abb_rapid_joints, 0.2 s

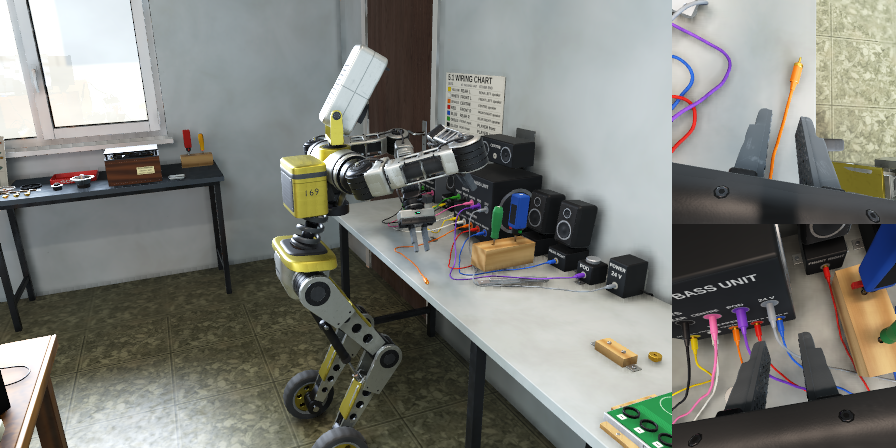R joints 113 42 -97 122 -106 82 82, 462 -129 236, 57 0 -82, -1 -100 0, 26. L joints 95 -7 -107 105 -100 38 18, 241 -212 83, -9 -56 -82, -99 17 0, 23. Torso joints 329. Base. Camera -505 -1565 698, 31 89 -33, 94 -34 -4
T_ROB_R: MoveAbsJ [112.6,42.0,-97.2,121.8,-106.0,82.1,81.9], vmax, fine, tool0;
T_ROB_R: g_MoveTo 26.5;
T_ROB_L: MoveAbsJ [95.5,-7.0,-107.0,105.4,-100.4,37.9,18.4], vmax, fine, tool0;
T_ROB_L: g_MoveTo 22.7;
Set_torso [329.4];
Set_base [0.0,0.0,0.0];

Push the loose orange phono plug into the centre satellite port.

T_ROB_R: MoveAbsJ [113.0,43.1,-97.0,122.2,-105.4,82.3,81.1], vmax, fine, tool0;
T_ROB_R: g_MoveTo 27.0;
T_ROB_L: MoveAbsJ [94.5,-11.5,-106.0,100.7,-96.5,38.3,13.0], vmax, fine, tool0;
Set_torso [327.6];
Set_base [0.1,0.0,0.0];
